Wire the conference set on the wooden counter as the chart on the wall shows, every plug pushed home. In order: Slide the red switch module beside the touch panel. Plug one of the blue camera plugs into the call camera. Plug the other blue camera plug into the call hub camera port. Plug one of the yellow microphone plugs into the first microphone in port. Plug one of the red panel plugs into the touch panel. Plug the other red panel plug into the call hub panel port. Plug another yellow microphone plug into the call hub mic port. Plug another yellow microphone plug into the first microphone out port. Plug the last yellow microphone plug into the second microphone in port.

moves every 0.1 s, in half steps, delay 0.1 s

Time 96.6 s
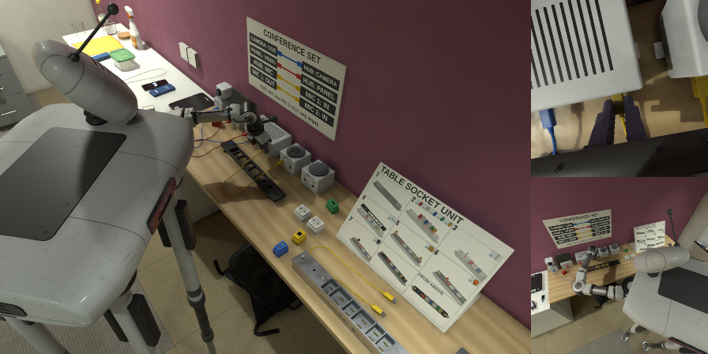C543 R499743557527594519559500420014e393696536

R504500501
hold
R504500501500500498513
hold
hold
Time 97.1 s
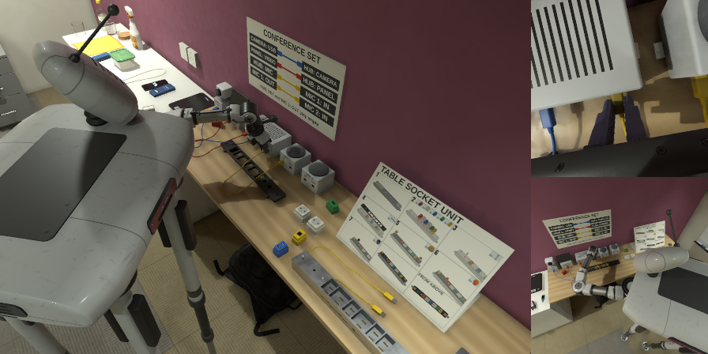C543 R499743557527594520560500420014e393696536

hold
hold
hold
R498498500
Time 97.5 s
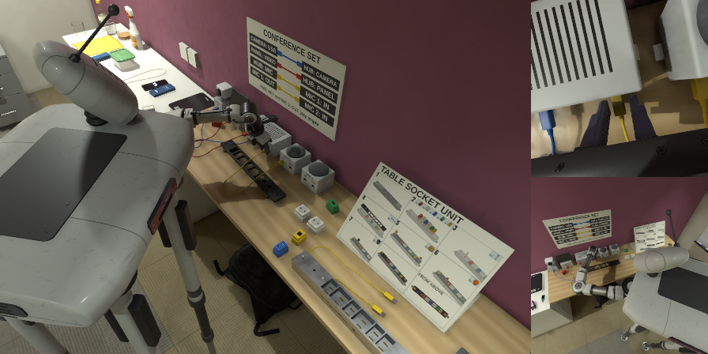C543 R499743557527594520560500420027e393697536

R495486497
R489470493
R479448485
R471434476500502500500
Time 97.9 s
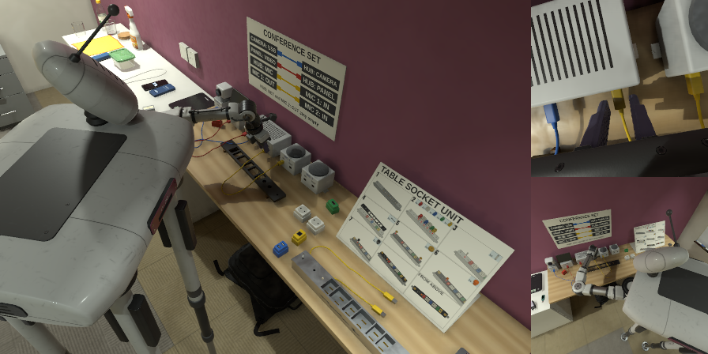C543 R498739556528594520560499420027e392695535

R476438463500508500500
R489452450500512500500e488472497
R514470425500520502500e512474501
R536484402500526500500e534486504
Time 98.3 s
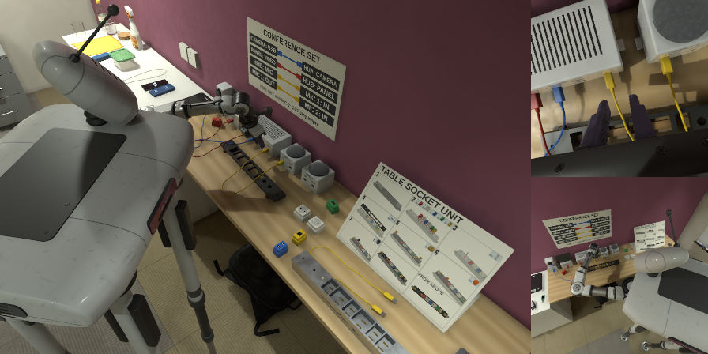C543 R494728548529594519555500416027e388690535

R555494386500528500500e550496508
R560502381500528500500e564494507
R563504377500528500500
R561504377498530500500
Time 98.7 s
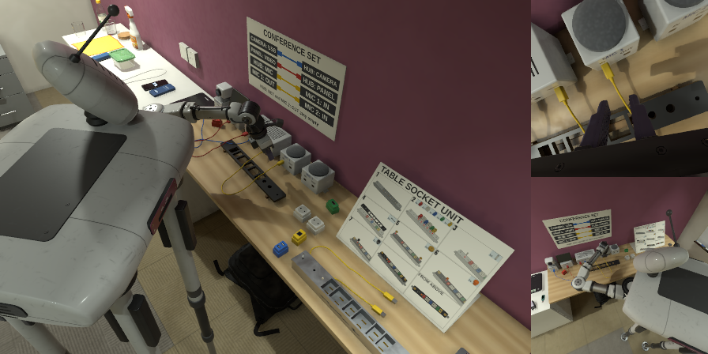C543 R505727525532594513537500407027e397688536

R561502377498530500500
R562502379498528500500e595492492
R562504379500528500500e598488487
R562502379500528500500e599488481
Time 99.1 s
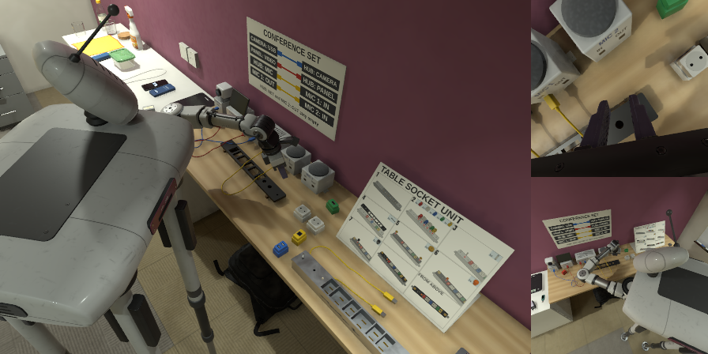C543 R518727500533594506518500402027e415687536

R560502379500530500500e601494475
R562502379498530500500e603496467
R562504379499528498500
R562504379500528498500
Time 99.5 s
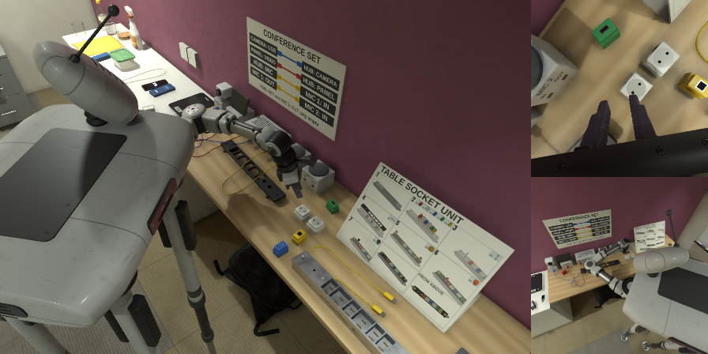C543 R530728475534594499497500400027e436685531

R561502377500528500500
R561502377500528500500e597496439
R560502379498528500500e593496432
R560502379499530498500e588496425
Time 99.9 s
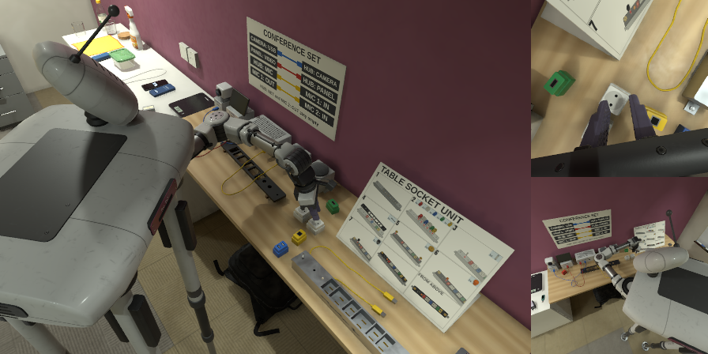C543 R543728450533594492478500403027e457685520

R562504379500530498500
R562502379500528498500
R562502379498528500500
R562502379498528500500e568500399
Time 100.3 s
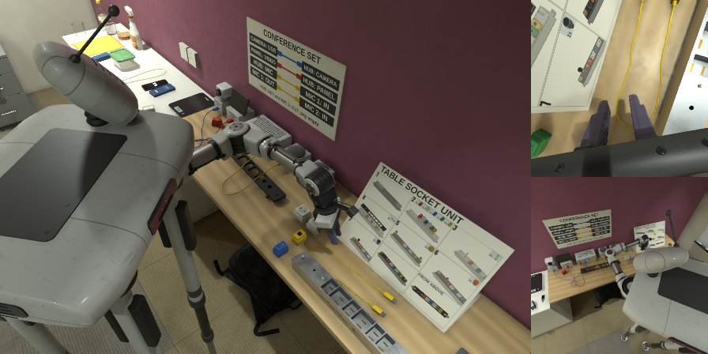C543 R556729425531594486458500409027e475685503

R562502379500528498500
R562502379500528498500
R559512383500528498500
R555520392499528498500
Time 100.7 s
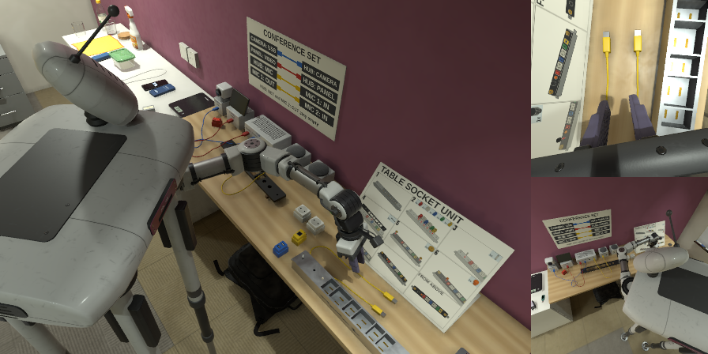C543 R568730401527594480441499419027e489686481

R547526408499524498500e527512396
R540528429499518498500
R528524451500510498500
R517520471
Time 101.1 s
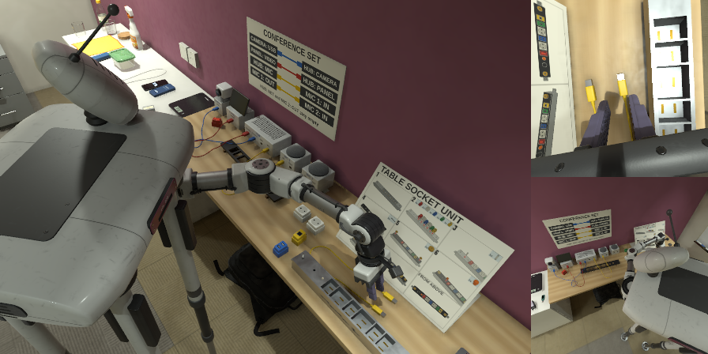C543 R577735383524594475429499430027e495689459

R509508488
R505504497
R502500500
hold
hold
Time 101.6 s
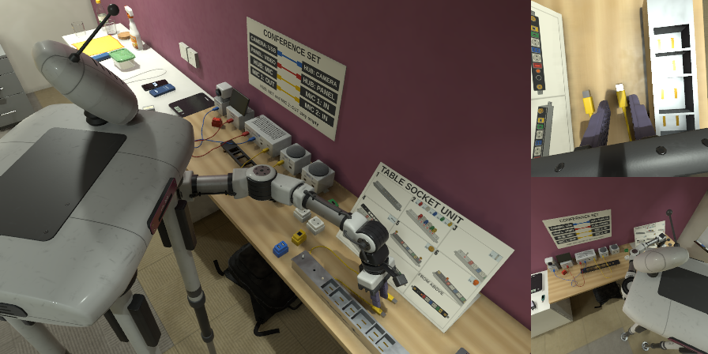C543 R579737380524594475429500430027e496690453

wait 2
R501500502
R501500502500502500500
R500500502
hold
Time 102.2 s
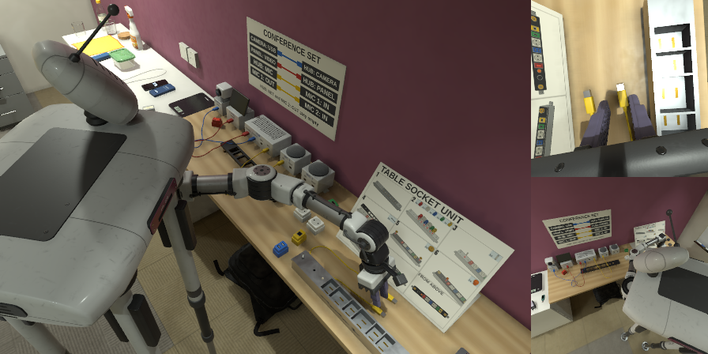C543 R579737381524594475428500431027e496690454

hold
R500510500
R498520500
R496536499
R496544499500502500500
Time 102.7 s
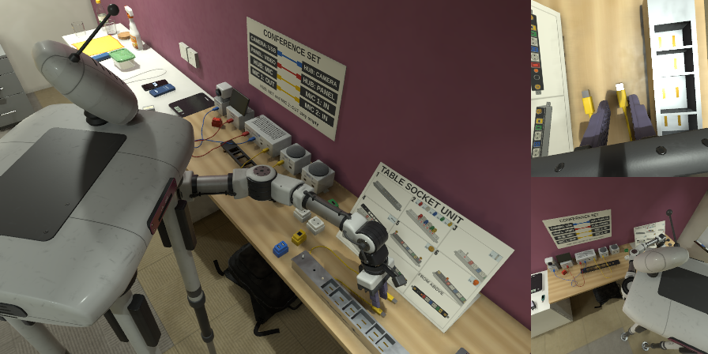C543 R579739381524594475428500431027e496692454

R498544500
R500534500
R500526500e500504502
R500518500e500500502
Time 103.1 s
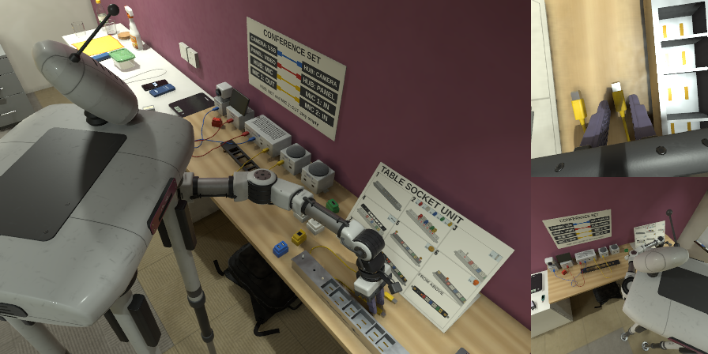C543 R578747380524594475427500431027e496696455

Re500500500
hold
R500500500
R500502500500500500473
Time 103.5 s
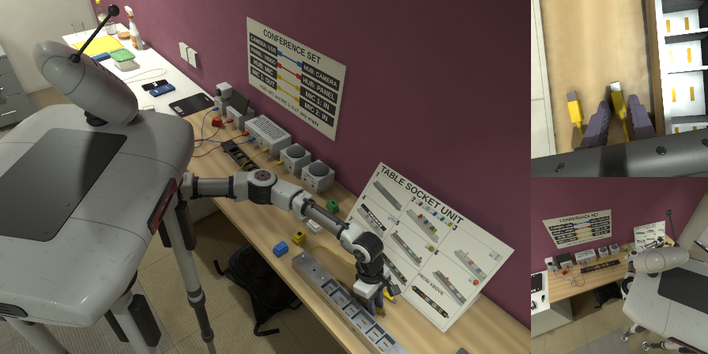C543 R578749380524594475428500431027e496696455

hold
hold
hold
hold
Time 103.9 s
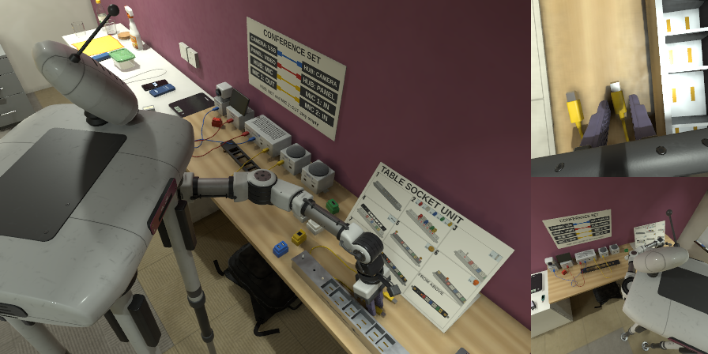C543 R578749380524594475428500431023e496696455

hold
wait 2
R497486503
R494468507
R490442516500498500500
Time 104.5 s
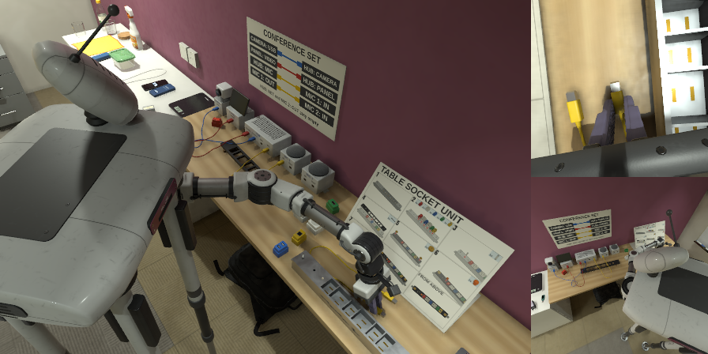C543 R578749381524594475428500431014e496696455

R484422523500494502500
R475400537500490502500e490448549
R466386547500484500500e488438557
R462382557500480500500e480434565
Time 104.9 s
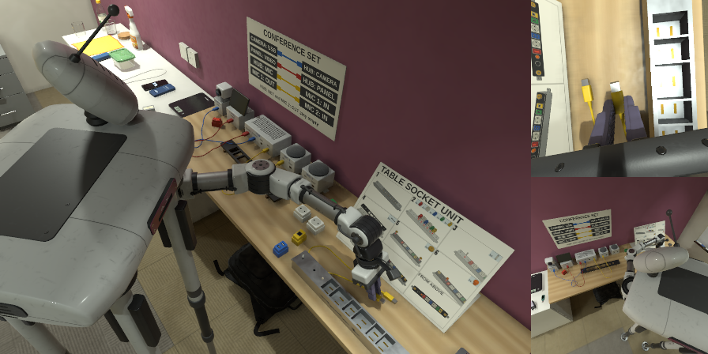C543 R575734385525594475430499428014e495689462

R459382558500478500500e478436558
R459382560500476500500e472436557
R456384561499476498500e470442556
R454388569492476490500e459448576
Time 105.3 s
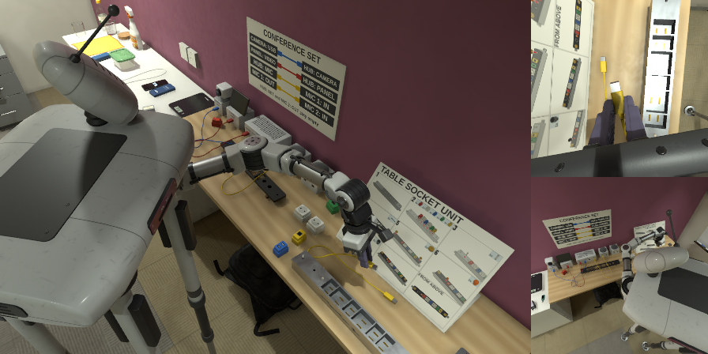C543 R566709397529593479442500419014e490676474

R453396577488476483500e443458597
R450408589487476478500e433466605
R446420596489476479500e426472601
R442436605492476484500
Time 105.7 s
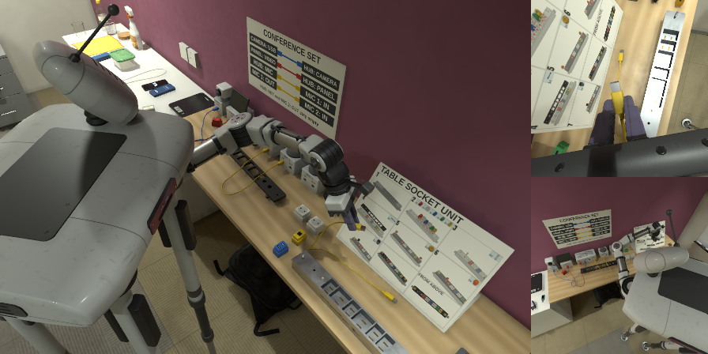C543 R557688412542588479456500410014e479667492

R440448613495476486500
R440466621496476491500
R441482626499476496500e410506581
R440494628500476500500e408508572
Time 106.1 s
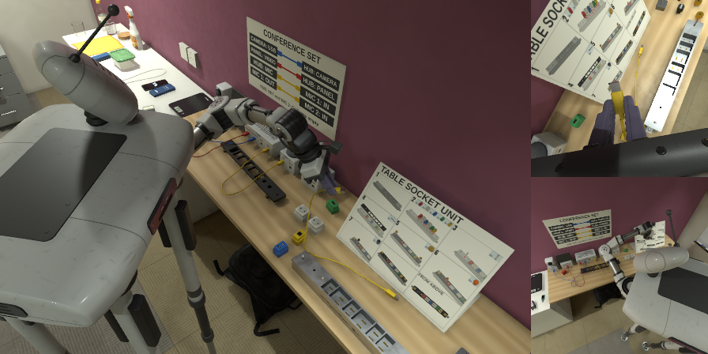C543 R544677434555582484472500404014e462665511

R441498626500476500500e406512566
R441500626500476502500e405518559
R440500628500476502500
R440500628500476502500
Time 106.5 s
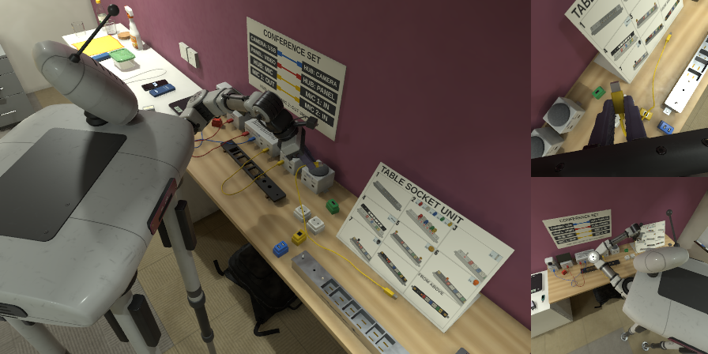C543 R532676459557582493488500401014e443667524

R440500628500476500500
R440500628502476500500e402522532
R441502626501476502500e406520524
R441502626500476502500e407522519
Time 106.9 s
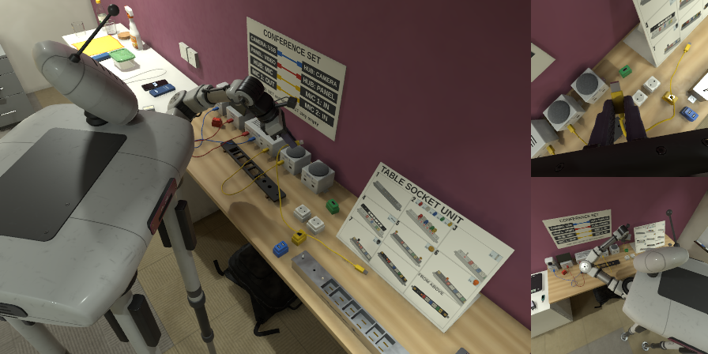C543 R520676485558582503505500400014e423673533

R441506626500476502500
R443520624499474506500
R449538617497474512500
R464564598495476519500
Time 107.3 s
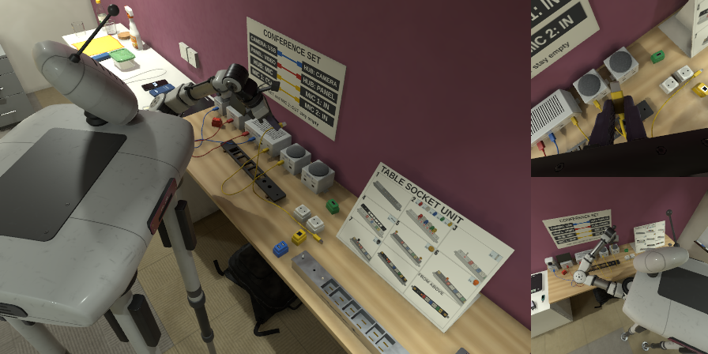C543 R507678511555583512522499402014e406678535

R475588576494476525500e481518502
R493612546491476529500e503522503
R507628522491476527500e522530503
R521634499494476517500e524540504
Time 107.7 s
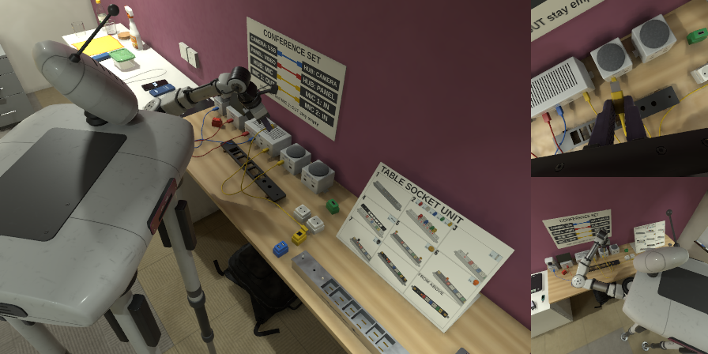C543 R502695527539591515538499408014e401684536

R526632486498476508500e522550503
R526626479500478502500
R526620479500482500500e516554500
R523602483500486498500e515546497
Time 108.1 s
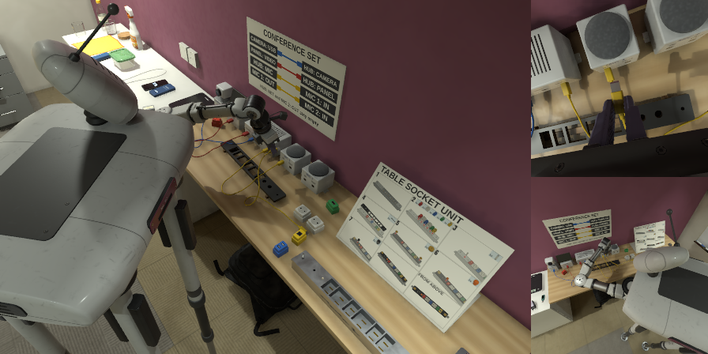C543 R507722526528594518553500415014e406693536

R517580488500492498500e513536497
R513554491500496500500
R508538494
R505518497
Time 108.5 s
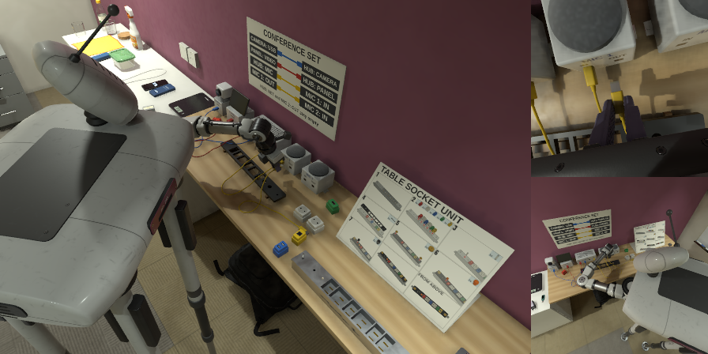C543 R510739523527594520559500419014e409701536

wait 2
R500498500
hold
R508502502
R516504504
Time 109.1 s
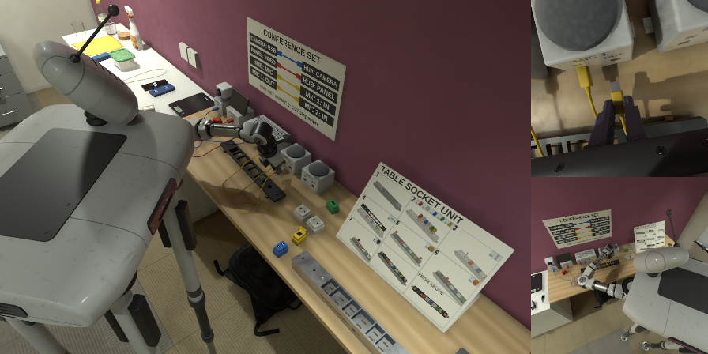C543 R511742522527594520559500419014e409702536

R521506505
R521506507
R518504509
R517502508
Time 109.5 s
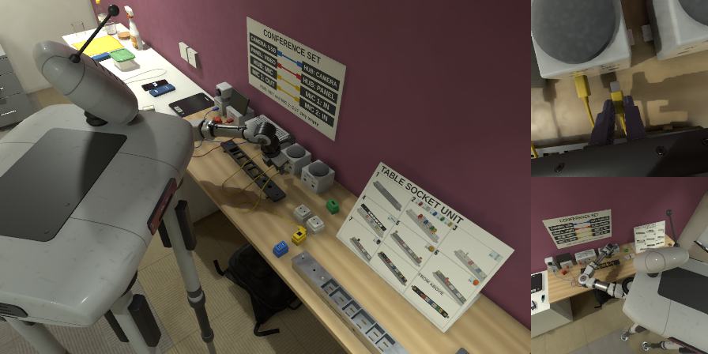C543 R515743523527594520559500419014e413703536

R513500507
R511500507
R508500508
R509500506
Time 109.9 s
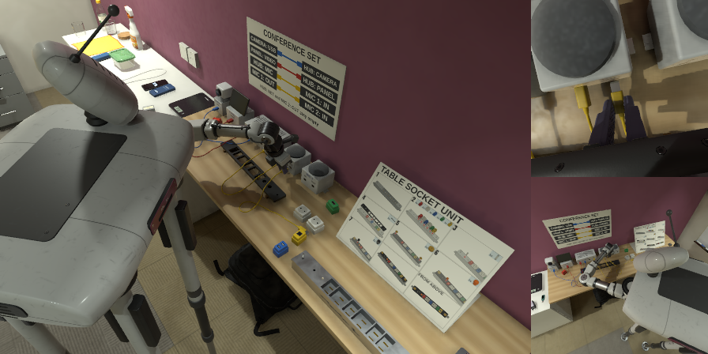C543 R518743525527594520559500419014e415703535

R511500507
R512500509
R514500512500500498500
R514500512
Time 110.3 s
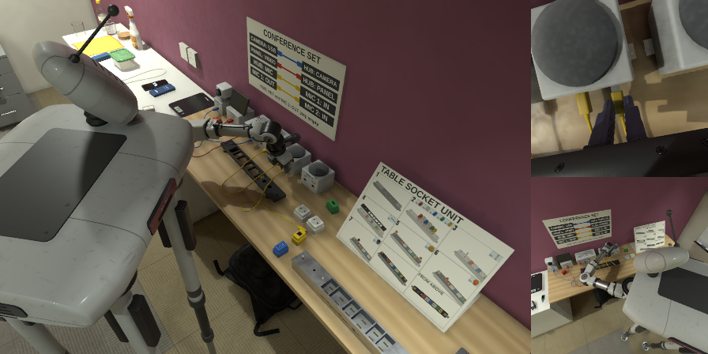C543 R519743526527594520559500419014e416703535

R518500512
R519500515
hold
hold
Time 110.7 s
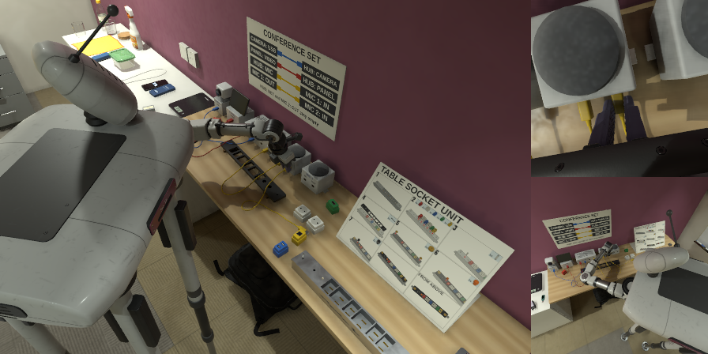C543 R521743527526595519559500419014e418703535

R508500508
R503500505
R503500503
hold
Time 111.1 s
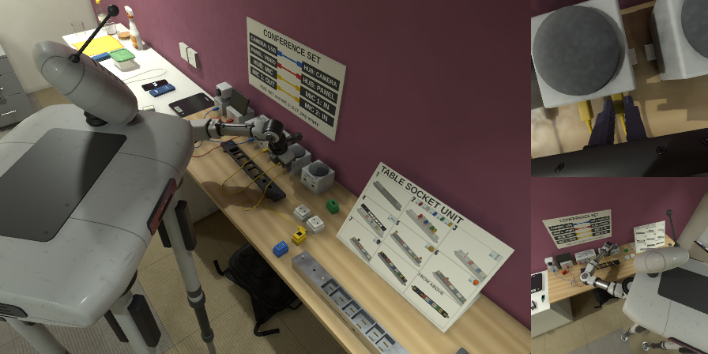C543 R521743527527594519559500419014e418703535

hold
R503500503500500498513
Re498490501
hold
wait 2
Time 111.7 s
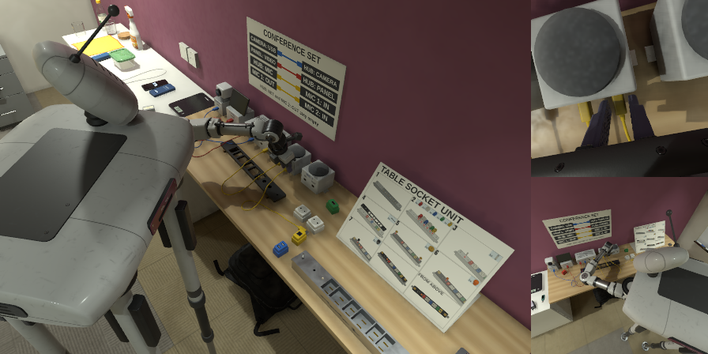C543 R521743528527594520559500420027e417702535

hold
R498492500
R493480496
R486462490
R478444482
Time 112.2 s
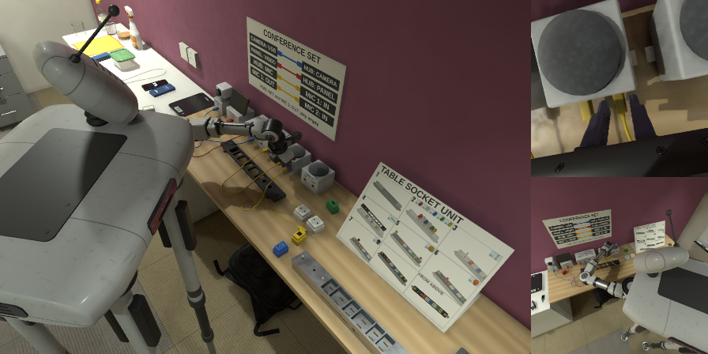C543 R520741527527594520559500419027e417701535

R474438473500506500497
R474444465500516500500
R484460449500530500500
R499478428500544500500e502490500
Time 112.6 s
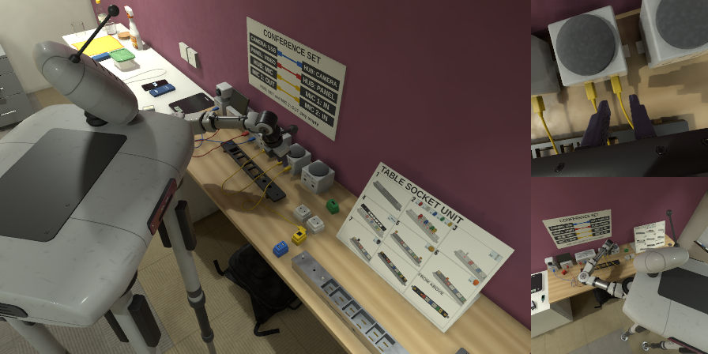C543 R516730522529594519555500417027e414697536

R511492414500552502500
R518500410500556502500
R520506408500556500500
R522508409498556500500
